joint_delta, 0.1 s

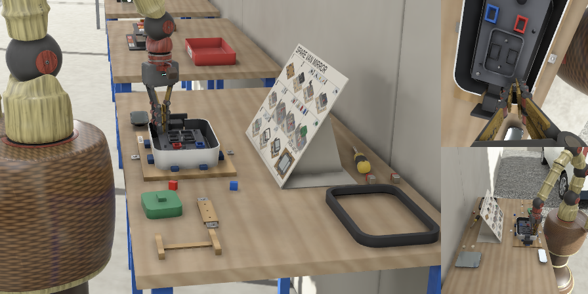R joints -9 -6 39 119 0 27 -78, 391 60 59, 0 0 -100, -100 4 0, 7. Torso joints 229. Base. Camera -467 -1617 658, 50 80 -33, 85 -53 1

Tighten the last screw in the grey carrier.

R502507502493499499789493 B500500500
